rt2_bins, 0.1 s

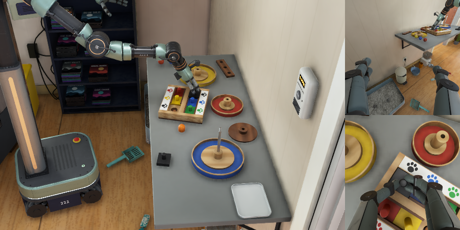R 682 -456 62, 43 -3 -90, 6 -100 6, 9, tips 0 -14 145, 12 12 146, -12 12 147. L 516 335 138, 61 -72 -34, -78 -62 -8, 126, tips 0 75 145, 12 -74 147, -12 -74 147. Base. Camera 54 -1945 1213, 26 73 -63, 94 -33 0

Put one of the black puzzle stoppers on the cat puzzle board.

0 128 128 128 128 128 128 255 128 125 129 128 131 129 128 130 129 128 128 128 128 128 128 0 128 128 128 128 128 128 128 128 128 128 128 128
